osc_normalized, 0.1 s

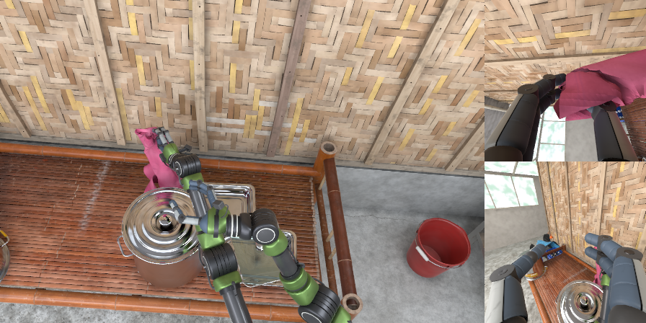R 448 495 774, 59 81 4, 81 -59 0, 60, tips 0 -39 145, 12 38 147, -12 38 146. L 884 659 509, 83 55 9, -2 20 -98, 0, tips 0 7 145, 12 -5 147, -12 -4 147. Camera -176 384 1783, 60 -3 -80, 4 -100 7

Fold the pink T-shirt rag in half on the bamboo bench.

[0.000, 0.000, 0.000, 0.000, 0.000, 0.000, 0.05, 0.000, 0.000, 0.000, 0.000, 0.000, 0.000, 0.000, 0.000, 0.000, 0.000, 0.000, 0.000, 0.000, 0.000, 0.000, 1.00, 0.000, 0.000, 0.000, 0.000, 0.000, 0.000, 0.000, 0.000, 0.000]
